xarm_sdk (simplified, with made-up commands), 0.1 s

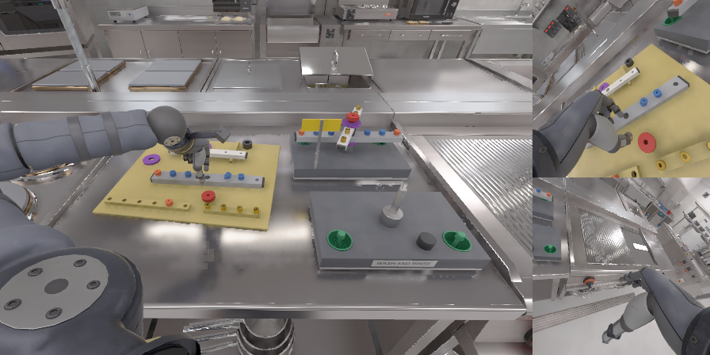R 458 -329 351, 0 0 -100, 100 0 0, 96, tips 15 -12 123, 21 106 124, 4 106 125, -13 107 122, -28 104 102. L 411 541 73, 0 0 -100, -79 -61 0, 19, tips 16 -23 124, 15 -71 126, 6 -43 69, -10 -40 62, -22 -40 56. Base. Head 41 39. Camera 114 57 504, 58 51 -64, 66 -75 0
right.set_servo_cartesian([457.6, -328.5, 350.5, -180.0, 0.0, 90.0])
right.set_gripper_position(850)
right.move_thumb(14.9, -12.0, 123.1)
right.move_index(21.1, 105.6, 124.2)
right.move_middle(3.9, 106.3, 125.3)
right.move_ring(-12.6, 106.7, 121.6)
right.move_little(-28.1, 104.4, 102.2)
left.set_servo_cartesian([411.5, 541.4, 73.3, -179.9, 0.0, -52.2])
left.set_gripper_position(171)
left.move_thumb(15.6, -22.7, 124.3)
left.move_index(14.8, -70.7, 125.7)
left.move_middle(6.4, -43.4, 68.9)
left.move_ring(-10.3, -40.2, 62.0)
left.move_little(-21.7, -39.6, 55.6)
base.move(0.0, 0.0, 0.0)
head.move(41.4, 39.5)

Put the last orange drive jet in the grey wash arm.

right.set_servo_cartesian([457.9, -328.5, 350.4, -180.0, 0.0, 90.0])
left.set_servo_cartesian([367.4, 550.3, 74.1, -179.9, 0.0, -54.5])
left.set_gripper_position(170)
left.move_thumb(14.7, -23.0, 124.3)
left.move_index(14.8, -70.8, 125.7)
left.move_middle(6.3, -43.8, 70.8)
left.move_ring(-10.4, -40.4, 63.8)
left.move_little(-21.2, -39.5, 57.1)
